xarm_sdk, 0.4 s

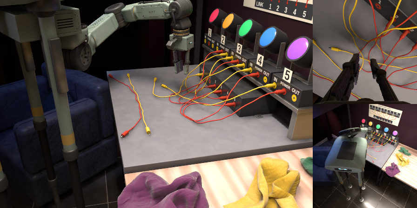R 614 -199 123, 11 1 -99, 12 -99 1, 26. Base. Camera -224 -979 516, 60 67 -44, 75 -66 0
arm.set_servo_cartesian([614.1, -198.7, 122.9, 179.6, -6.1, 6.8])
arm.set_gripper_position(186)
base.move(0.0, 0.0, 0.0)

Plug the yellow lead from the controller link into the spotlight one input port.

arm.set_servo_cartesian([625.1, -72.8, 106.0, 180.0, -9.0, 30.9])
base.move(0.2, -0.2, 0.0)
